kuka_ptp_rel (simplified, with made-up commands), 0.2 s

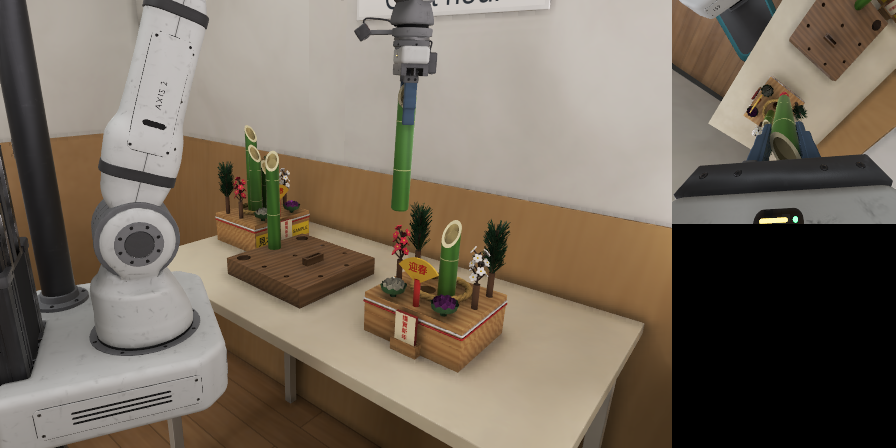R joints -4 11 86 0 83 26, 542 37 416, -1 0 -100, 38 93 -1, 32. Torso joints 433. Base. Camera 70 -748 507, 37 87 -31, 92 -39 1

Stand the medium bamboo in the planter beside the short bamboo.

PTP_REL {A1 3.32, A2 3.16, A3 -0.88, A4 -0.14, A5 -2.17, A6 8.39}
GRIP(0.0)
